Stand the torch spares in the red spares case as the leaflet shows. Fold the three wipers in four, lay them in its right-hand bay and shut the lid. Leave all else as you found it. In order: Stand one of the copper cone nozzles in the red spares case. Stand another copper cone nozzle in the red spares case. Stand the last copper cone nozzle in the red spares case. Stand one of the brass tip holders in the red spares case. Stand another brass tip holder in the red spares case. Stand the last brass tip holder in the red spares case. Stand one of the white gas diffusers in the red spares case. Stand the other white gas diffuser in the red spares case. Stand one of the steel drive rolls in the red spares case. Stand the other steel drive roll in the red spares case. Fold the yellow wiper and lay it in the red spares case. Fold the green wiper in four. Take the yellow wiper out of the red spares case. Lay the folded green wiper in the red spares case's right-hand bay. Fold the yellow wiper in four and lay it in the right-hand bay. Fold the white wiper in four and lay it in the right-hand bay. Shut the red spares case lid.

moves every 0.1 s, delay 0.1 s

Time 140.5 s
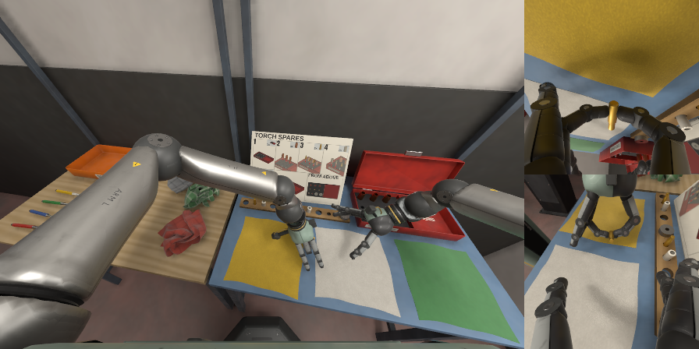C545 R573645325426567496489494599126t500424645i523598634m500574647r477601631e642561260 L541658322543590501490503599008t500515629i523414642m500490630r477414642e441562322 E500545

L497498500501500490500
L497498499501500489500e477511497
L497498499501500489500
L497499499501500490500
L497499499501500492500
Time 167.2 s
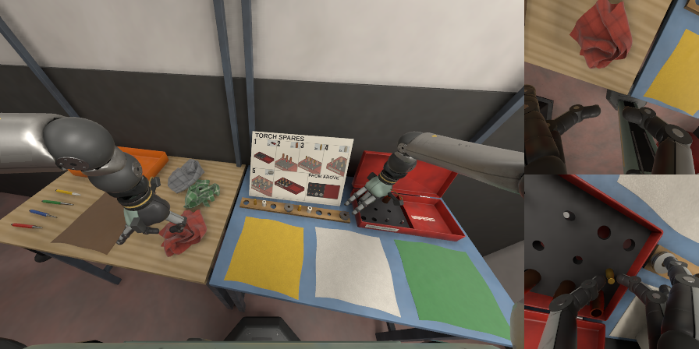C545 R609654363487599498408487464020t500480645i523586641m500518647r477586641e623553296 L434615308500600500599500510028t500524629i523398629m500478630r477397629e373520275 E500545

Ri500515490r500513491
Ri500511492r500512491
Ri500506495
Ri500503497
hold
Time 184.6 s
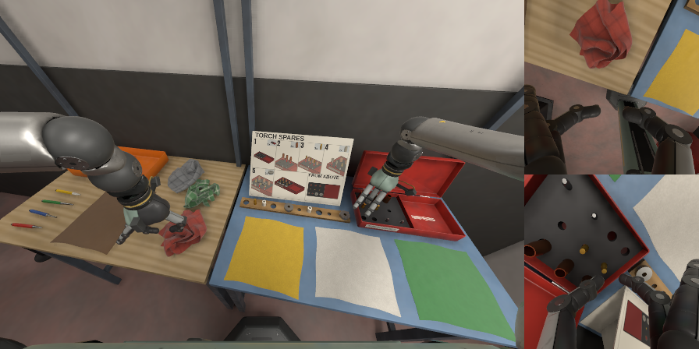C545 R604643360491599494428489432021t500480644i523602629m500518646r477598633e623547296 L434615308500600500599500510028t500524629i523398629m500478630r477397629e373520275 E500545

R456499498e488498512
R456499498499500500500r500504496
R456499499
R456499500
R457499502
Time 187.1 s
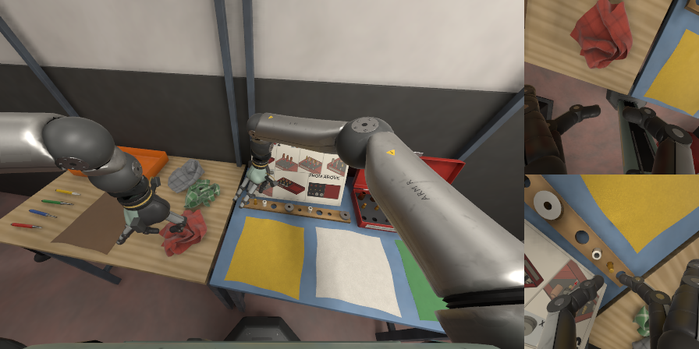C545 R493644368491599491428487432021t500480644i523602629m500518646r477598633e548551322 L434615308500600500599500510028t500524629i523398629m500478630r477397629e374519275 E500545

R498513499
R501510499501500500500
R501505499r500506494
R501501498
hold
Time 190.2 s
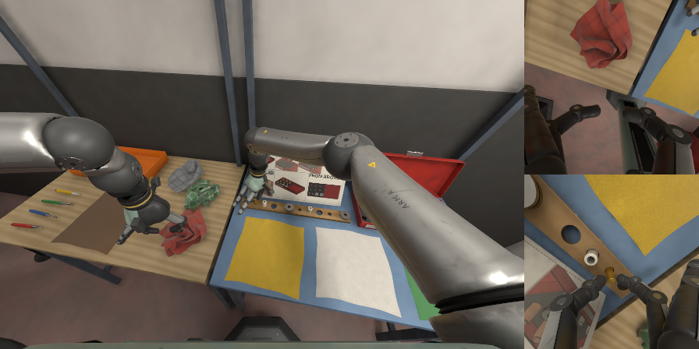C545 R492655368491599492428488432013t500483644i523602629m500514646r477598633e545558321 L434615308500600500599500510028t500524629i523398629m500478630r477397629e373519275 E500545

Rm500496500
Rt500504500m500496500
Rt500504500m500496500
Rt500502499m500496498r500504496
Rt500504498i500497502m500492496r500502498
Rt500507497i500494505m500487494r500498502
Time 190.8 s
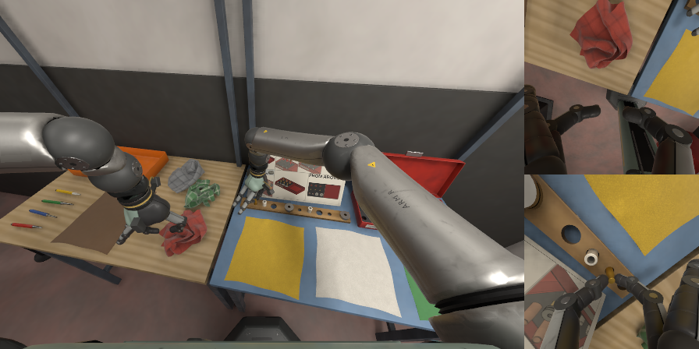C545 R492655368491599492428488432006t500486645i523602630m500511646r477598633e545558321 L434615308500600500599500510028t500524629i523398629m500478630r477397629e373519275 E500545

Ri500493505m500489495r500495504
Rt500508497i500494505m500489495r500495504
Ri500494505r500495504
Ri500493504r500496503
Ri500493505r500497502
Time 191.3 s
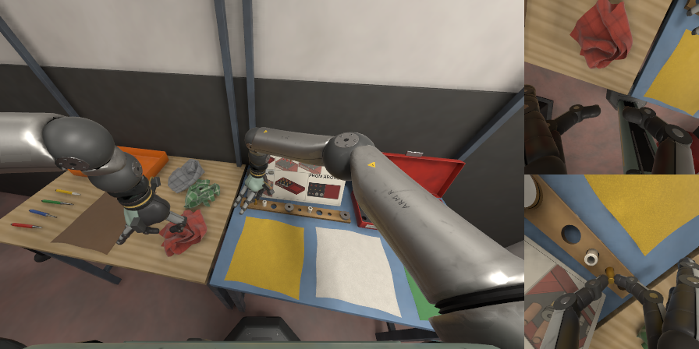C545 R492655368491599492428488432005t500487644i523593637m500510646r477591639e545558321 L434615308500600500599500510028t500524629i523398629m500478630r477397629e373519275 E500545

hold
Ri500493504
Ri500495503r500498501
hold
Ri500497501r500497501
Rr500497502
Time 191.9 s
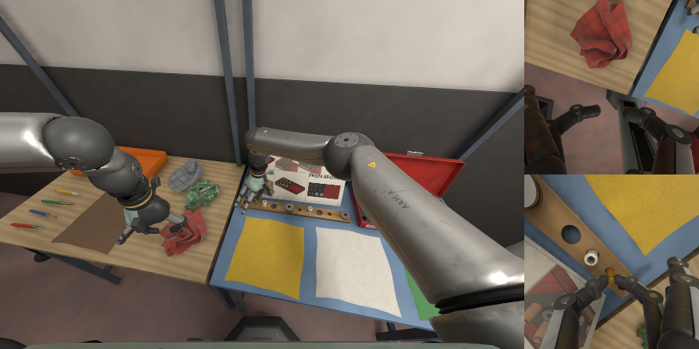C545 R492655368491599492428488432005t500487644i523582643m500510646r477586642e545558321 L434615308500600500599500510028t500524629i523398629m500478630r477397629e373519275 E500545

Ri500498501r500496502
Ri500496502r500495503
Rr500498501
R501495498i500497501m500489496r500498501
R501491498
R502488499
R502486499
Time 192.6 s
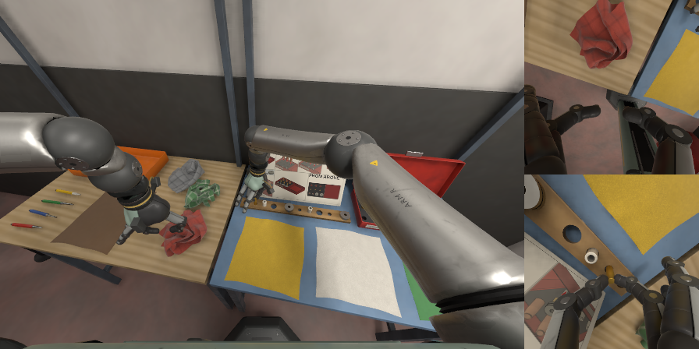C545 R492652368491599492428488432005t500487644i523578645m500510646r477582644e546556322 L434615308500600500599500510028t500524629i523398629m500478630r477397629e373519275 E500545

R501484498
R501481498i500499500r500499500
R502478498e500484499
R506477498
R515482497r500497501
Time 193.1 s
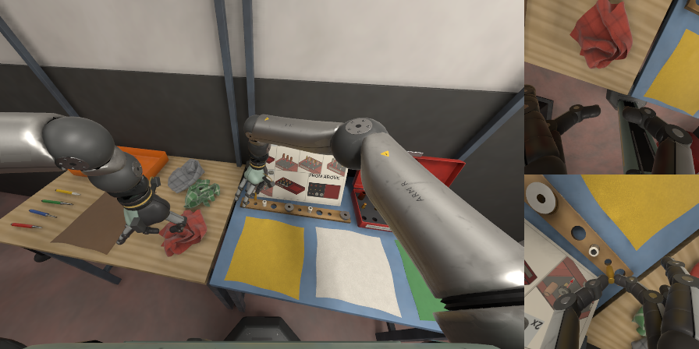C545 R493642368491599492428488432005t500487644i523577645m500510646r477581644e549549322 L434615308500600500599500510028t500524629i523398629m500478630r477397629e373519275 E500545

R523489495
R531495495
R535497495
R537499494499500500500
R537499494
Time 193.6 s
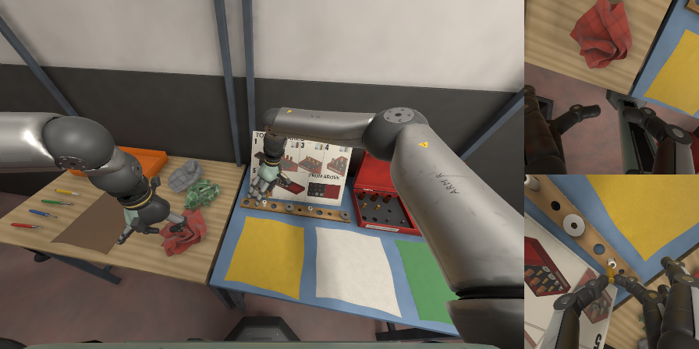C545 R509639366491599492428488432005t500487644i523577645m500510646r477578645e566546322 L434615308500600500599500510028t500524629i523398629m500478630r477397629e373519275 E500545

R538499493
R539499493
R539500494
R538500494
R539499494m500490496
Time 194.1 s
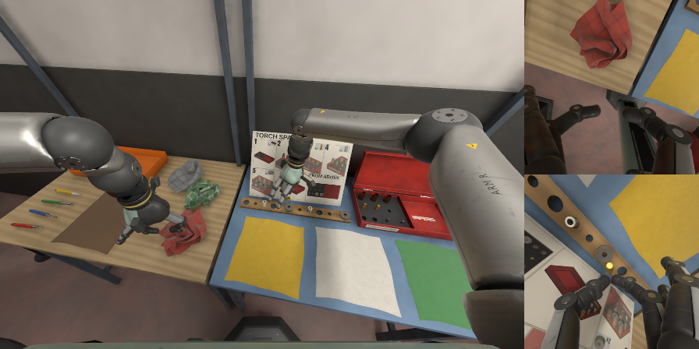C545 R530639364491599492428488432000t500490643i523577645m500504644r477578645e585545319 L434615308500600500599500510028t500524629i523398629m500478630r477397629e373520275 E500545

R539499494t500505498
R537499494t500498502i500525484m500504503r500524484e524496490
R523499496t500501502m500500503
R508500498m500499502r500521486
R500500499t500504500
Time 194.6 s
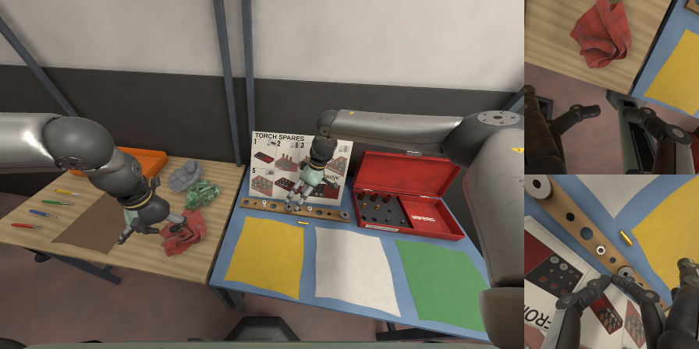C545 R544639362491599492428488432000t500490645i523599631m500506647r477599631e595544315 L434615308500600500599500510028t500524629i523398629m500478630r477397629e373520275 E500545

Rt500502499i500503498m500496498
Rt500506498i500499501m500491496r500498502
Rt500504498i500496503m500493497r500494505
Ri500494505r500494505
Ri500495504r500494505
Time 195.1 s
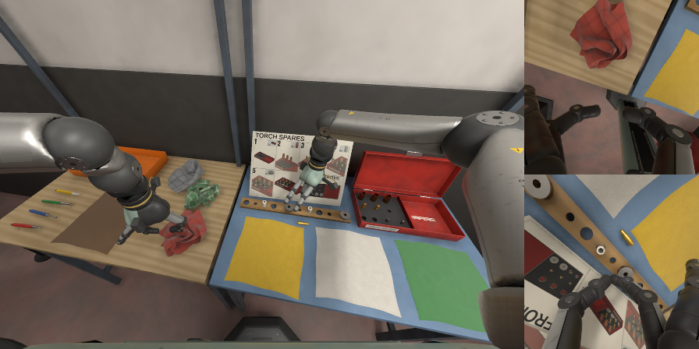C545 R544639362491599492428488432000t500491645i523599632m500505647r477598633e596544315 L434615308500600500599500510028t500524629i523398629m500478630r477397629e373520275 E500545

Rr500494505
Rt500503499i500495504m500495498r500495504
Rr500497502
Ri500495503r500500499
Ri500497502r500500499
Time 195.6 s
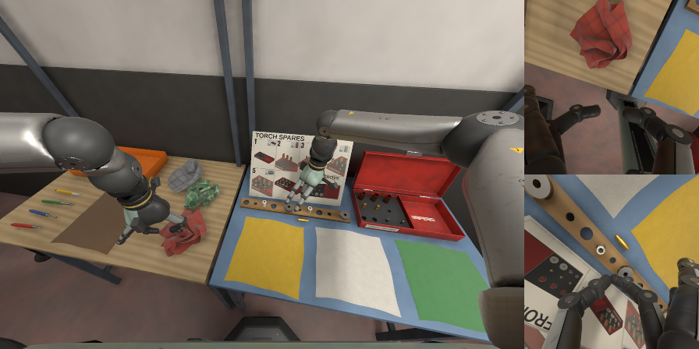C545 R544639362491599492428488432000t500491645i523593637m500505647r477592637e596544315 L434615308500600500599500510028t500524629i523398629m500478630r477397629e373520275 E500545

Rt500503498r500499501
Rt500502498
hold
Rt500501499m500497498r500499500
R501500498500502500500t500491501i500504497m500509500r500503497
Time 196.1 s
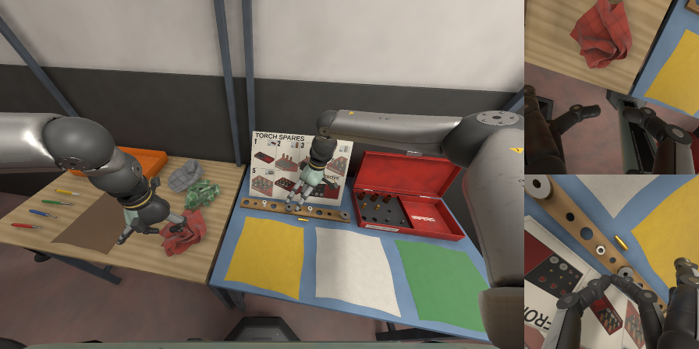C545 R544639362491599492428488432000t500490644i523591638m500504647r477591638e596544315 L434615308500600500599500510028t500524629i523398629m500478630r477397629e373520275 E500545

R501501497501504500500t500478501i500509493m500525501r500509493
R500501496501505500500t500477500i500510492m500531500r500511492
R500502495501506499500t500478500m500525500
R500503494501508499500i500505497r500504496
R500503493502510499500
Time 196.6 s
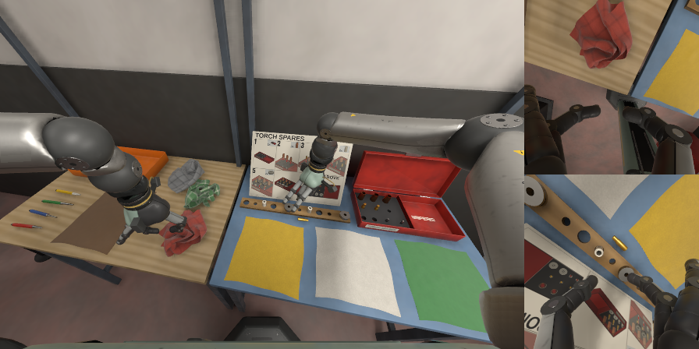C545 R544641361491599494421490440051t500466645i523601630m500535647r477602630e598545314 L434615308500600500599500510028t500524629i523398629m500478630r477397629e373520275 E500545

R500503493502511499500
R500504493502512499500t500499500m500500499r500504497
R500504492502512499500m500499500r500504496
R500504492502512499500
R500504492502512499500r500501499
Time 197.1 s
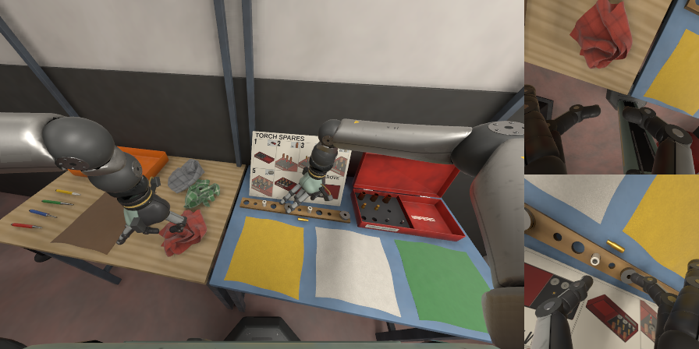C545 R544643357493600500409493459055t500463645i523602629m500536647r477602629e602548312 L434615308500600500599500510028t500524629i523398629m500478630r477397629e373520275 E500545

R500504492502513499500
R500504492502513499500
R500505492502512499500
R500505493502512499500
R500504493502512499500
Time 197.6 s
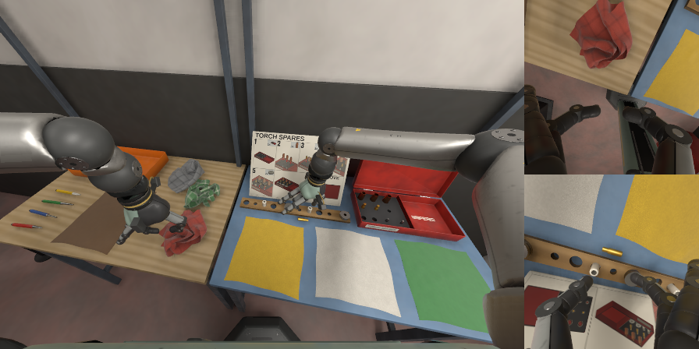C545 R543646354496600505402497482054t500463645i523602629m500535647r477603629e604551311 L434615308500600500599500510028t500524629i523398629m500478630r477397629e373520275 E500545

R500503493502512499500
R499504492502512499500e498501501
R499504493502512499500
R499504494502512499500
R500504495502512499500
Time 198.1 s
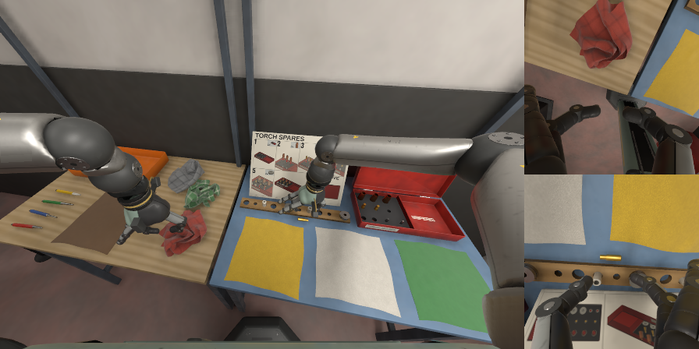C545 R543649351499600509400499505054t500463645i523602629m500535647r477603629e604552311 L434615308500600500599500510028t500524629i523398629m500478630r477397629e373520275 E500545

R500506495502510499500
R500510495501505499500
R500512495
R501512497
R501510498
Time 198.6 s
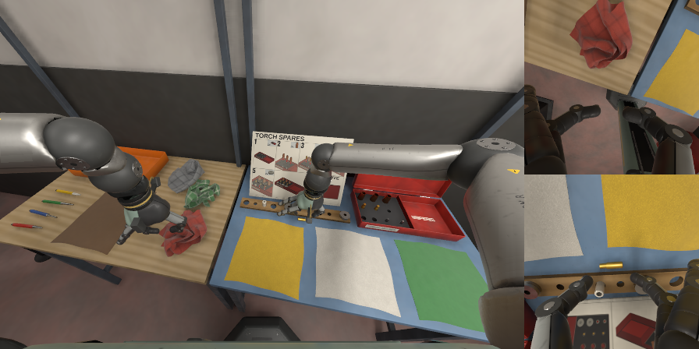C545 R543654349502599511401500514054t500463645i523602629m500535647r477603629e603556312 L434615308500600500599500510028t500524629i523398629m500478630r477397629e373520275 E500545

R501507498
R501505499
hold
hold
hold
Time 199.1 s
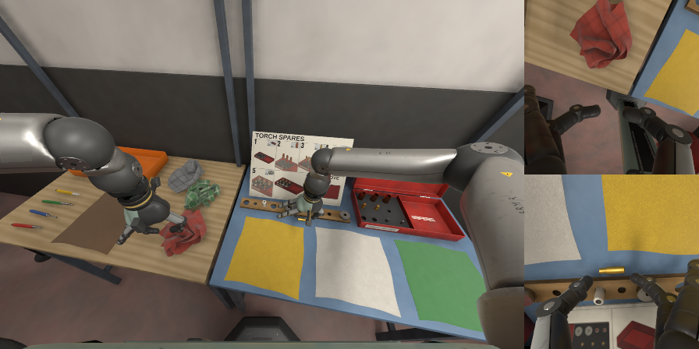C545 R543657349501599511401500514054t500463645i523602629m500535647r477603629e603557312 L434615308500600500599500510028t500524629i523398629m500478630r477397629e373520275 E500545

R500499499
hold
R499499499
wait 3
R500500499
R500502499
R501503499
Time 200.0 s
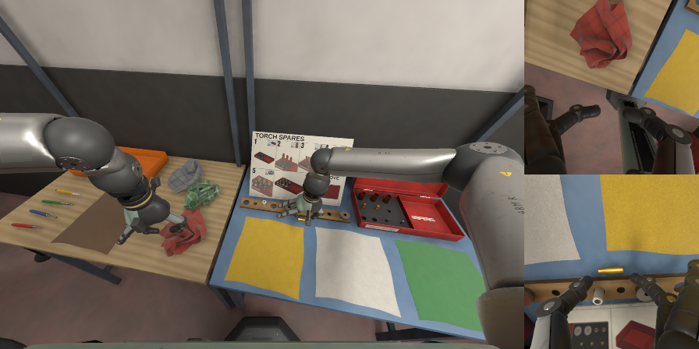C545 R543657349501599511401500514054t500463645i523602629m500535647r477603629e602558312 L434615308500600500599500510028t500524629i523398629m500478630r477397629e373520275 E500545

R501504499
R500504499
R500504498
R501504498
R501504498
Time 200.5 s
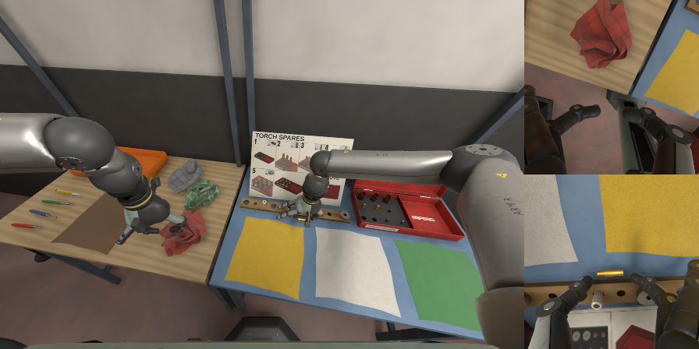C545 R543660349501599511401500514054t500463645i523602629m500535647r477603629e602559312 L434615308500600500599500510028t500524629i523398629m500478630r477397629e373520275 E500545

R500503499
R500503499
R500504499
R501504499
R501503499
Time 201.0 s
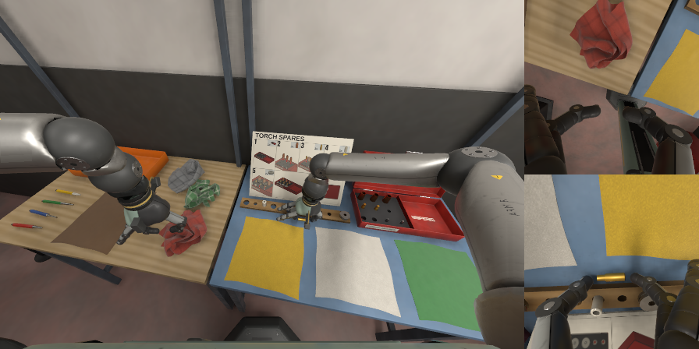C545 R543662349502599510401500514054t500463645i523602629m500535647r477603629e602561312 L434615308500600500599500510028t500524629i523398629m500478630r477397629e373520275 E500545

hold
hold
R500499499
hold
Rm500501500
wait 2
Rm500499500
Rt500504500m500496500
Rt500505500m500492500
Rt500505500m500495500
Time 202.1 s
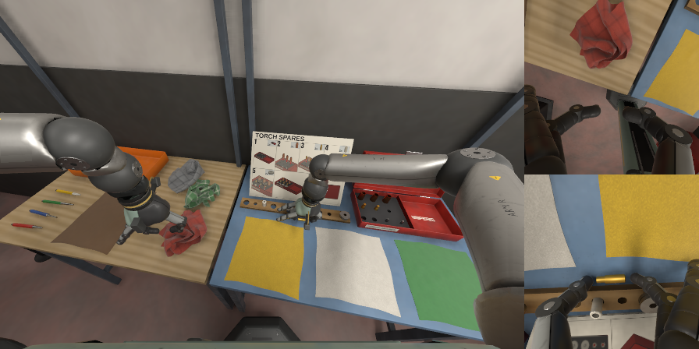C545 R543663349501599511401500514052t500464645i523602629m500534647r477603629e602561312 L434615308500600500599500510028t500524629i523398629m500478630r477397629e373520275 E500545

Rt500505500m500495500
Rt500506500m500495500
Rt500501500m500498500
Rt500504499i500498502m500494499r500497502
Ri500494505r500494505
Rt500504499m500494499r500494505
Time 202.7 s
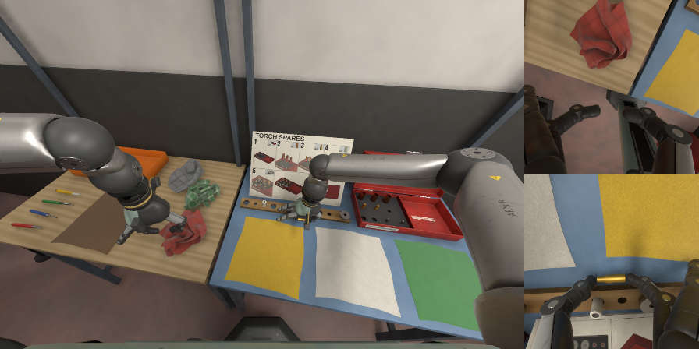C545 R543663349501599511401500514041t500469645i523602630m500528647r477601630e602561312 L434615308500600500599500510028t500524629i523398629m500478630r477397629e373520275 E500545

Rt500504499i500495504r500495504
Ri500495504r500494504
Ri500495503r500495504
hold
hold
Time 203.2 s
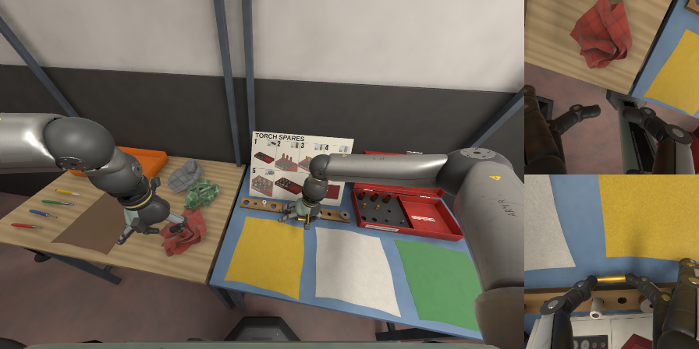C545 R543663349501599511401500514040t500470645i523593637m500528647r477593637e602561312 L434615308500600500599500510028t500524629i523398629m500478630r477397629e373520275 E500545

Ri500499501r500498501
Rr500499500
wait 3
R501499498
R502499497
R503499497
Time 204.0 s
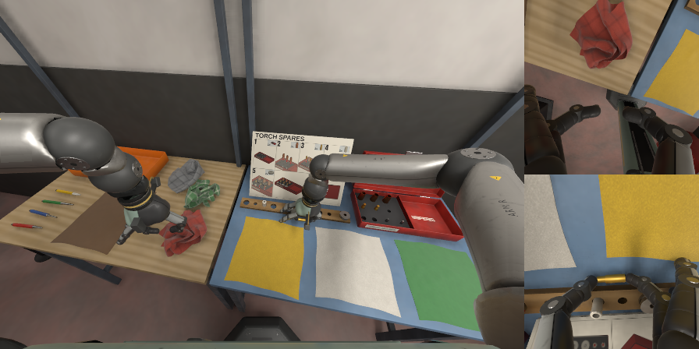C545 R543663349501599511401500514040t500470645i523591638m500528647r477591638e602561312 L434615308500600500599500510028t500524629i523398629m500478630r477397629e373520275 E500545

R503499497500499500500
R502498497500497500500
R502499497500495500500
R503499497500493500500
R504499497500493500500
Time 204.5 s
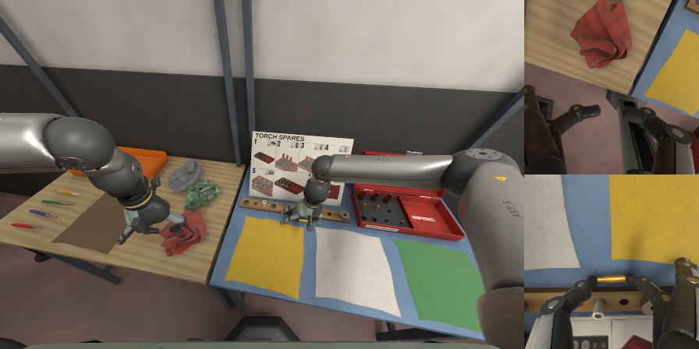C545 R544663347501599511400500507040t500470645i523591638m500528647r477591638e604560311 L434615308500600500599500510028t500524629i523398629m500478630r477397629e373520275 E500545

R504499497500493500500
R504499497500492500500
R503499497500493500500
R503499497500493500500
R504499497500493500500
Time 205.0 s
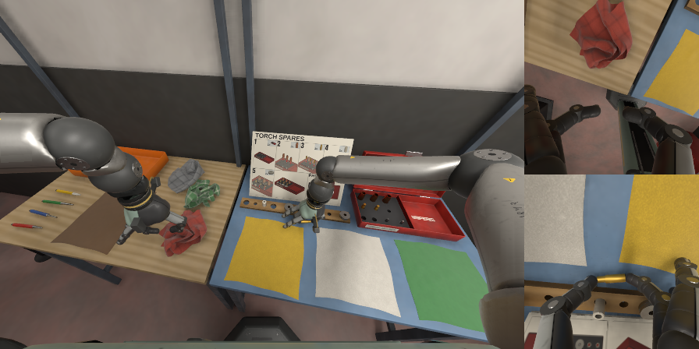C545 R546662346499599510400500493040t500470645i523591638m500528647r477591638e606560310 L434615308500600500599500510028t500524629i523398629m500478630r477397629e373520275 E500545

R504499497500493500500
R503499497500492500500
R503499497500492500500
R504500497500493500500
R504500497500493500500
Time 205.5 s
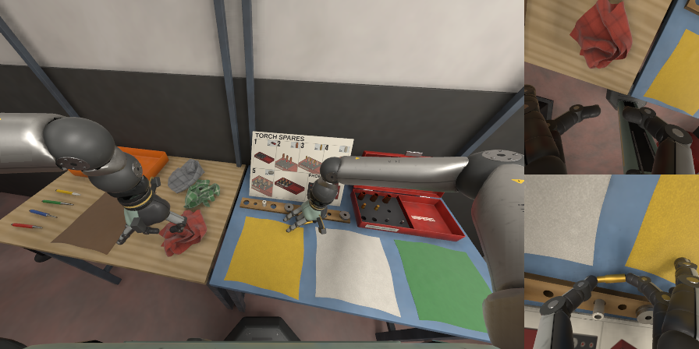C545 R548662345498599510402500479040t500470645i523591638m500528647r477591638e608559308 L434615308500600500599500510028t500524629i523398629m500478630r477397629e373520275 E500545

R504499497500493501500
R503499497500492501500
R503499497500492500500
R504499497500493500500
R504499497500494500500
